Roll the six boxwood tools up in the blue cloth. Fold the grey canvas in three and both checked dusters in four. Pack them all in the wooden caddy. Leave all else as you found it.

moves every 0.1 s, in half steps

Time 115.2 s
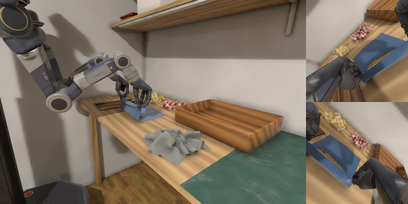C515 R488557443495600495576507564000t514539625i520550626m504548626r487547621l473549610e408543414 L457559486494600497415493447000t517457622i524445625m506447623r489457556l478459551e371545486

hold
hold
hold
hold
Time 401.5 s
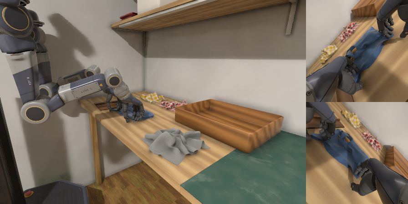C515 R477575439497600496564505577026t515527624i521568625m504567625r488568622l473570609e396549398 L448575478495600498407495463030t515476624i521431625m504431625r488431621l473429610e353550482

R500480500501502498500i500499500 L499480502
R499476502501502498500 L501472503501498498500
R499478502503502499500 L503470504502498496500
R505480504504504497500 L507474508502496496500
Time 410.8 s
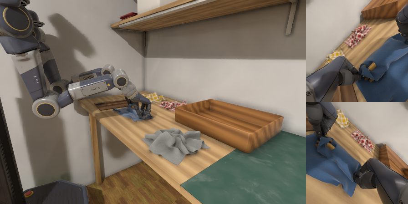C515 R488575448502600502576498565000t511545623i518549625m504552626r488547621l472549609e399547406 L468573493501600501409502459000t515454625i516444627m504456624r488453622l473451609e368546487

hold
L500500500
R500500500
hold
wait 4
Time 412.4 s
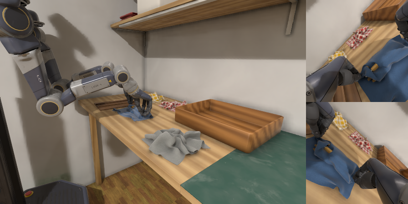C515 R490570449502600502576498566000t512546623i520550625m504552626r488549621l473550609e401546409 L467569494501600501409502459000t516453625i516445627m504457624r488453622l473451609e369546487

Rt503499499i503501500m500499499
Rm500499500
hold
Rt501502499 Lt499497499i500503499
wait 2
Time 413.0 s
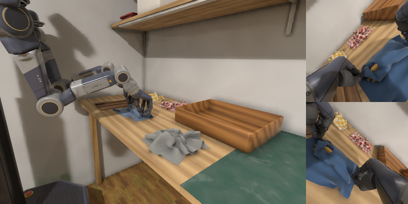C515 R490570449502600502576498566000t512543623i522548625m504551625r488551621l472553609e401546409 L468569494501600501409502459000t515459625i521449626m504450626r488449622l472447609e369546487

Rm500499499
hold
Ri501502500
Rt501502499
Ri501503501
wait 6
Lt499497499i500501500
hold
hold
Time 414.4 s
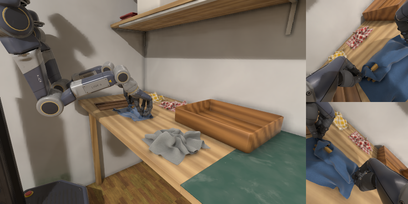C515 R490570449502600502576498566000t512543623i522550625m504551625r488551621l472553609e401546409 L468569494501600501409502459000t515459625i522448626m504450626r488449622l472447609e369546487

Lt500497499
Ri500501500
hold
Lt500497499i499504499
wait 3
Rm500499499 Lt500496499
hold
Ri501503501
Li500502499
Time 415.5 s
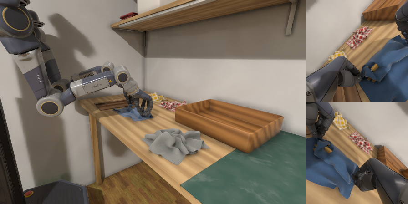C515 R490570449502600502576498566000t512542623i522548625m503551625r488551621l472553609e401546409 L468569494501600501409502459000t515458625i521448626m504450626r488449622l472447609e369546487

Rm501498500 Lt500497499
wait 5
Li500499500
hold
Ri500501500
hold
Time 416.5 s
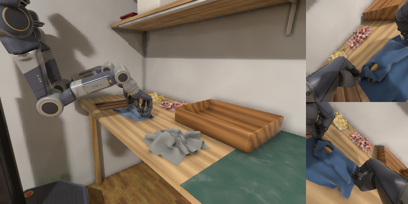C515 R490570449502600502576498566000t513543623i523550625m504551626r488551621l472553609e401546409 L468569494501600501409502459000t515460625i521450625m504450626r488449622l472447609e369546487

hold
Lt500497499
hold
hold
hold
Rt500502499
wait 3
Ri501503501
Lt500496498m500501499
Li501499500
hold
Lt500495499i500500499
Lt500495499
Ri500501500
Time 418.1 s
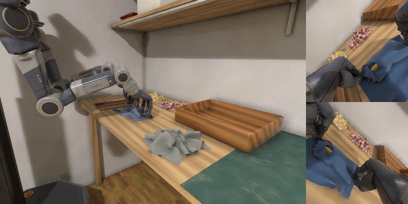C515 R490570449502600502576498566000t513542622i523549625m504550626r488551621l472553609e401546409 L468569494501600501409502459000t514460625i521450625m504450625r488449622l472447609e369546487

Lt500496498i500499500
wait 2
Lt500495499
R498498499t500502499i501503501m500499499 L497498501i501497501
R500494496501496498500t500498500i501506502m500503500r500503501l500504500 L497494501500500496500t500500499i501493501m500496500r500496500l499496500
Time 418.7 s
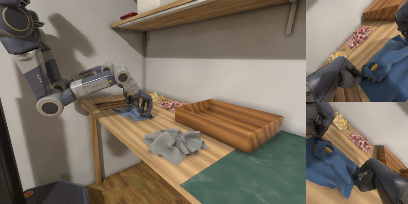C515 R490570449502600502576498566000t513542623i523548625m504550625r488551621l472553609e401546409 L468569494501600501409502459000t514459624i521450626m504450625r488449622l472447609e369546487

R500488491502490496500t500490501i501513502m500510501r500509501l500508500 L498490499502500492500t500509500i501488501m500492501r500493500l500492500
R502484487502488496500t500484501i500517501m500509500r500513500l500510500 L496488498503500493500t500515500i500484500m500487501r500488500l500488500
R503484486504488497500t500493501i500509501m500504500r500504500l500504500 L497490496504500491500t500504500i500496499m500496500r500497500l501497500
R503486484504486497500t501491500i499509498m500508499r500508500l500508500 L499494493505498489500t500507500i500493499m500492500r500492500l500492500
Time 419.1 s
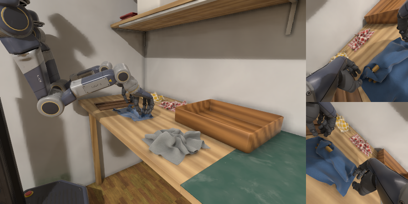C515 R491568446504600504570495571016t513530623i523562627m504559626r488561622l472562609e403546409 L468567494508600503409508459016t514470624i522437626m504440626r488440622l472437609e367547487

R504490482504486497500t501491500i499512499m500513500r500510500l499512500 L500498487505494489500t501510500i500490499m500488500r500491500l500488500
R504490482504486495500i499509499m500512500r500509500l500512500 L502500481506490487500
R502490483504486495500r500506500 L505500476506488487500i499493500r500491500
R503492486504488497500t501498501 L505500476505490489500
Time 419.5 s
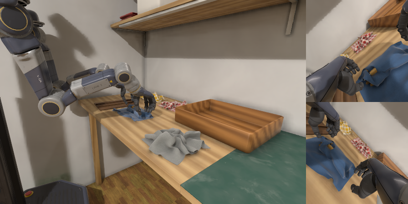C515 R492566443506600507562491578034t514522623i522572626m504570625r488570622l472573609e405546408 L469567491515599507412517455034t515478624i522428625m504429626r488431622l472426609e364548485

R501494489503492499500t501500501 L503502479503492493500t500500501
L503504486t500499500
Rt501501500i499499499 L503508490t500499500
L503512493
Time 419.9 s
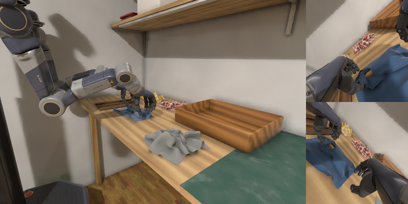C515 R492565441506599509558490580035t514521624i522572626m504571625r488571622l472574609e406546408 L470568487519598510415521451036t515478624i521427626m504428626r488427622l472426609e364548484

L503514495
L502510496
L501510498
hold
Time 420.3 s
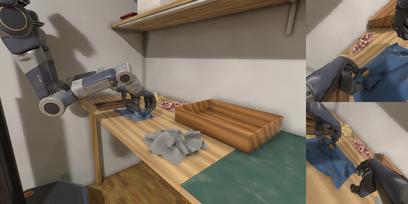C515 R492565441506599508559490580034t515522624i521571625m504571625r488571622l472574609e406546408 L471570486519598510415521451036t515478624i521427626m504428626r488427622l472426609e364548484

L498500499
hold
hold
hold
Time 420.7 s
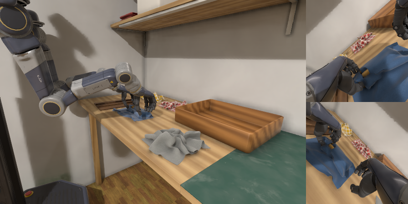C515 R492565441506599508559490580034t515522624i521571625m504571625r488571622l472574609e406546408 L471571486519598510415521451036t515478624i521427626m504428626r488427622l472426609e364548484

L498500499
L498502499
hold
hold
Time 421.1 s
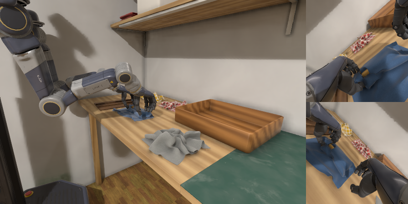C515 R492565441506599508559490580034t515522624i521571625m504571625r488571622l472574609e406546408 L471571486519598510415521451036t515478624i521427626m504428626r488427622l472426609e364548484

hold
L499498502499500502500t500497500i500504500m500504500r500504500l500503500
L499498502498500504500t500495500i500506500m500506500r500505500l500505500
L499496502497500505500i500506500r500505500
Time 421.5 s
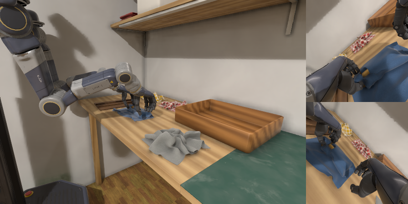C515 R492565441506599508559490580034t515522624i521571625m504571625r488571622l472574609e406546408 L471571486517598509415519451028t515475624i521431626m504432626r488431622l472429609e365548484

L497496501497500505500t500495500i500506500m500506500r500505500l500505500
L499496502497500505500t500496500i500506500m500506500r500505500l500505500
L500498500497500505500t500496500i500507500m500506500r500505500l500505500
L498498499497500505500t500496500i500507500m500506500r500505500l500506500
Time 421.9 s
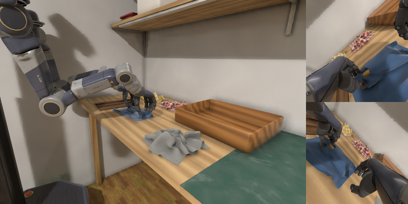C515 R492565441506599508559490580034t515522624i521571625m504571625r488571622l472574609e406546408 L471571486513599507414515451017t515471625i521438626m504439626r488437622l472435609e367547484

L498496499497500505500t500496500i500507500m500506500r500505500l501506500
L499496502497500505500t500495500i500508499m500506500r500505500l501506500
L499498502498500504500t500495500i500508499m500506500r500505500l500506500
Lt500494500i500508499m500506500r500505500l500505500
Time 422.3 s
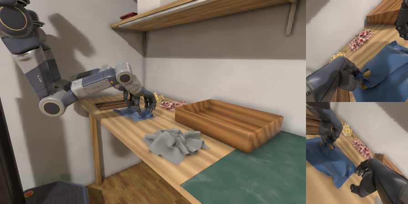C515 R492565441506599508559490580034t515522624i521571625m504571625r488571622l472574609e406546408 L471570487510599506414511450008t515467625i521444626m504445626r488442622l473442609e369546485

Lt500493499i500507499m500506499r500506500l500505500
Lt500497499i500508498m500507499r500506500l500506500
Lt500489497m500505498r500508500l500507500
L498500499t501477492i498512495m501507496
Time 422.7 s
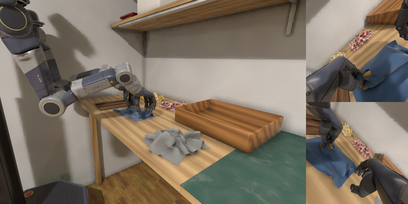C515 R492565441506599508559490580034t515522624i521571625m504571625r488571622l472574609e406546408 L471570487510599506414511450006t515469626i522448626m503448627r487451622l472450610e369546485

Lt503466487i498516493m501509495
Lt503465485i498518492m501510494
Lt502469488i497517493m501509495
hold
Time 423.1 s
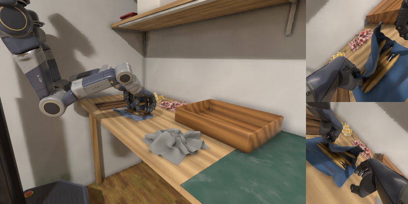C515 R492565442506599508559490580034t515522624i521571625m504571625r488571622l472574609e406546408 L471570487509599506414511450003t516465625i522445627m503448626r488453622l472452609e369546485

Lt503469486i497521491m502510495
Lt502472488i497519492m501510495
Lt501477491i496516494m501509496
L497494501
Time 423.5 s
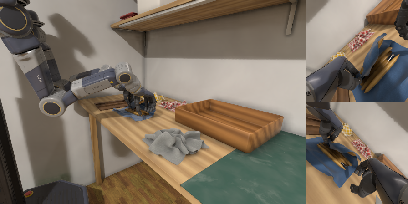C515 R492565441506599508559490580034t515522624i521571625m504571625r488571622l472574609e406546408 L471570487509599506414511450003t516464625i517445627m504447627r488453622l472452609e369546485

L498490504t501480493i503515495
L498488504t501476492i501517494
L497486505t501476491
L497484505e506496510
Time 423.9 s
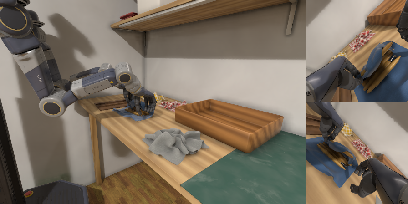C515 R492565441506599508559490580034t515522624i521571625m504571625r488571622l472574609e406546408 L471568487509599506414511450004t516466626i519447626m505447627r488453622l472452609e370546485

L497484505t501474490m500509495
L498486504
L497488501
L497492501m500509496
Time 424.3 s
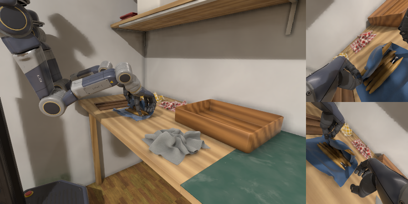C515 R492565442506599508559490580034t515522624i521571625m504571625r488571622l472574609e406546408 L471565488509599506414511450004t516466625i520447626m505448626r488453622l472452609e370545486

hold
hold
hold
hold
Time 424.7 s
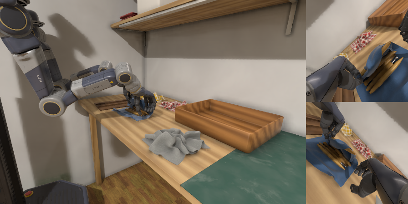C515 R492565441506599508559490580034t515522624i521571625m504571625r488571622l472574609e406546408 L471565488509599506414511450004t516466625i519447626m505448627r488453622l472452609e370545486

hold
hold
L500498500
L504498502500498500500
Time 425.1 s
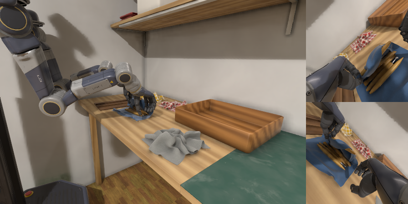C515 R492565441506599508559490580034t515522624i521571625m504571625r488571622l472574609e406546408 L471565488509599506414511450004t516466625i519447626m505448627r488453622l472452609e371545486

L506496505
L509494509503496499500
L511494510
L514494509503496499500
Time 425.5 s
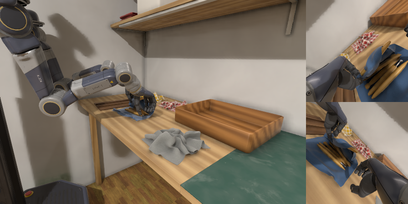C515 R492565441506599508559490580034t515522624i521571625m504571625r488571622l472574609e406546408 L473564490509599507415512448004t516466625i520447626m505448627r488453622l472452609e373544487

L514494511503496499500
L514496511504496497500
L514496511505496498500
L514498509504496500500
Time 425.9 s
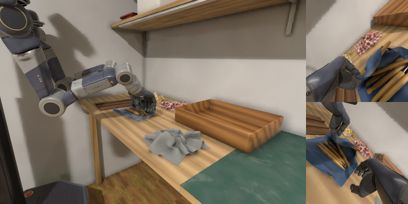C515 R492565441506599508559490580034t515522624i521571625m504571625r488571622l472574609e406546408 L477564493510599511417514446004t516466625i520447626m505448627r488453622l472452609e376543487

L514502509504496500500
L514504511504496500500
L514504509506494501500
L514504509507494499500
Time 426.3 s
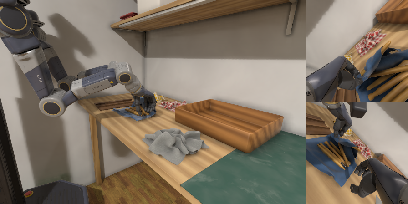C515 R492565441506599508559490580034t515522624i521571625m504571625r488571622l472574609e406546408 L480565495509599515419515444004t516466625i520447626m505448627r488453622l472452609e380541487

L512506508506496501500
L509506509504496500500
L508502506
L503500504
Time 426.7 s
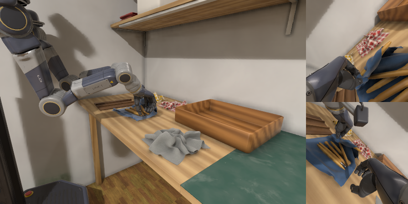C515 R492565441506599508559490580034t515522624i521571625m504571625r488571622l472574609e406546408 L483566497508598518420518442004t516466625i520447626m505448627r488453622l472452609e382540487

hold
hold
hold
hold
hold
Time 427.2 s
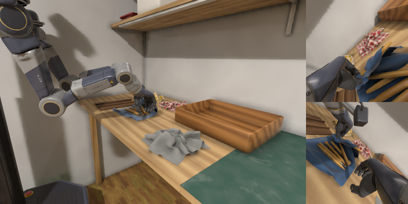C515 R492565441506599508559490580034t515522624i521571625m504571625r488571622l472574609e406546408 L483566497508598518420518442004t516466625i520447626m505448627r488453622l472452609e382540487

L497500501
hold
hold
L498498499502500501500
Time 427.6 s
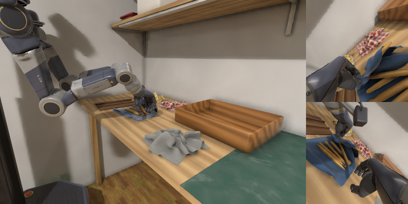C515 R492565441506599508559490580034t515522624i521571625m504571625r488571622l472574609e406546408 L483566497508598518420518442004t516466625i520447626m505448627r488453622l472452609e382540487

hold
hold
hold
hold
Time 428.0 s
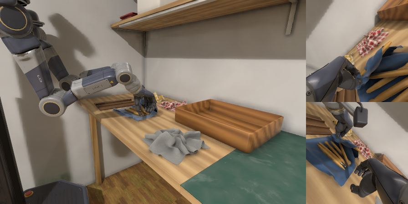C515 R492565441506599508559490580034t515522624i521571625m504571625r488571622l472574609e406546408 L483566497508598519420518442004t516466625i520447626m505448627r488453622l472452609e382540487

L501500503501498503500
L505504504503498504500
L508506506505498504500
L510508507504498506500
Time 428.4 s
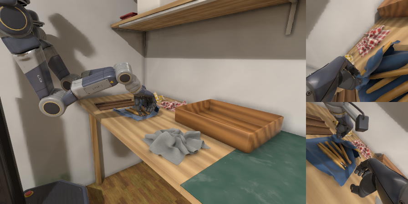C515 R492565441506599508559490580034t515522624i521571625m504571625r488571622l472574609e406546408 L484568499504598521421516442004t516466625i520447626m505448627r488453622l472452609e384539487

L510508507505498507500
L508508506505498507500
L508508506505496507500
L506508505506496505500
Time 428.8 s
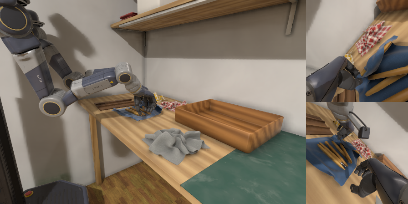C515 R492565441506599508559490580034t515522624i521571625m504571625r488571622l472574609e406546408 L486570500498597525421514440004t515466625i520447626m505448627r488453622l472452609e389535487

L505508504505498504500
L505508504504498506500
L505508504505498507500
L505508503505498507500
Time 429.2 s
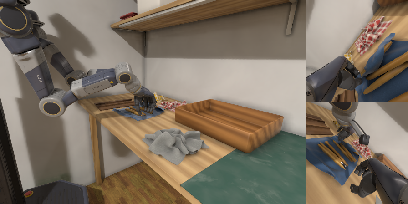C515 R492565441506599508559490580034t515522624i521571625m504571625r488571622l472574609e406546408 L488572501493595529421513440004t515466625i520447626m505448627r488453622l472452609e392533486

L504508502504498506500
L502508501504498506500
L501508503
L501504503501498503500
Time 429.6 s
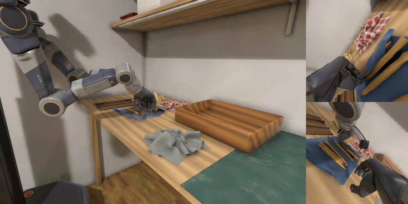C515 R492565441506599508559490580034t515522624i521571625m504571625r488571622l472574609e406546408 L488574502489594531422511439004t515466625i520447626m505448627r488453622l472452609e395530485

hold
L498500499502500501500
hold
L497500501
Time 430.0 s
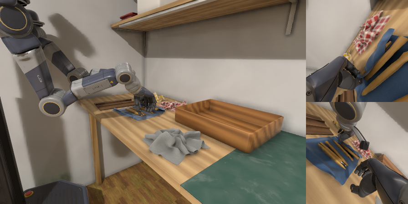C515 R492565441506599508559490580034t515522624i521571625m504571625r488571622l472574609e406546408 L489574502488594532422511439004t515466625i520447626m505448627r488453622l472452609e396530485

hold
hold
hold
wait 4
L497498501498500499500t502477492i500513495m500507496r500498500l500498500
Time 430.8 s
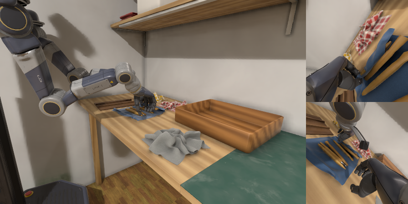C515 R492565441506599508559490580034t515522624i521571625m504571625r488571622l472574609e406546408 L488574502488594532422511439004t515466625i520447626m505448627r488453622l472452609e396530485

Lt501488496i501502499m499499498r500493500l499492501
L498498504498500499500t500501498i501491499m499492499r499484500l499485501
L498498504499500497500t500505499i501488500m500488499r500487500l500485500
Lt500507499i501486499m500488499r501492499
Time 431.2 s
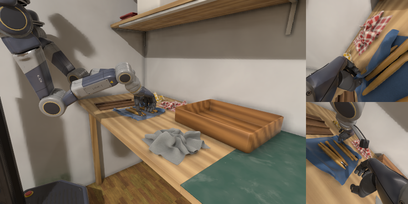C515 R492565441506599508559490580034t515522624i521571625m504571625r488571622l472574609e406546408 L489574502489595531422511439010t515467624i521442626m504441625r487440622l471439610e395530485

Lt500506500i500491499m500493500r501494500l501494499
Lt500502500i500497499m500498500r500495500
Li500501500
Ll500499500
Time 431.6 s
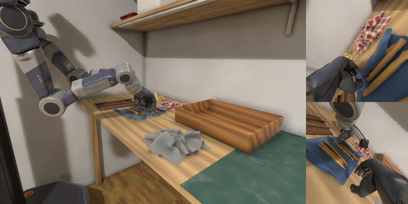C515 R492565441506599508559490580034t515522624i521571625m504571625r488571622l472574609e406546408 L489574502489595531422511439023t515472624i521434625m504434625r488434622l472433609e395530485

L497496501498502499500t500503500i500498500m500497500r500497500l500496500
L496490505496504498500
L495484506495504496500
L495482506494506495500
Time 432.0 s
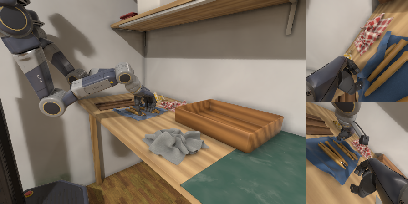C515 R492565441506599508559490580034t515522624i521571625m504571625r488571622l472574609e406546408 L488572503491595529421511440028t515475624i521432625m504432625r488432622l472429609e394532486

L495482506492508494500
L494480508490508493500
L491478509490508493500t500502500i500498500m500498500r500498500l500498500
L489478513489510495500
